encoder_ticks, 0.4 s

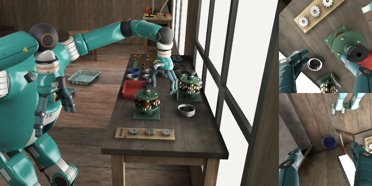R joints 122 98 -64 120 118 -104 -35, 387 -299 247, 1 1 -100, 0 100 1, 126, tips 0 -75 146, 12 74 147, -12 74 147. L joints 123 69 -85 86 -74 91 -159, 570 235 162, 0 0 -100, -92 39 0, 86, tips 0 51 146, 12 -53 147, -12 -53 147. Torso joints 387. Base. Camera 841 -865 633, -30 86 -41, 94 33 1
3432,3164,1319,3417,3396,865,1651,126,0,-75,146,12,74,147,-12,74,147,3453,2829,1082,3024,1204,3087,237,86,0,51,146,12,-53,147,-12,-53,147,387,0,0,2048

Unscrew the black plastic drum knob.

3432,3164,1319,3417,3396,865,1651,126,0,-75,146,12,74,147,-12,74,147,3441,2887,1087,3069,1202,3087,223,65,0,41,146,12,-41,147,-12,-41,147,387,0,0,2048
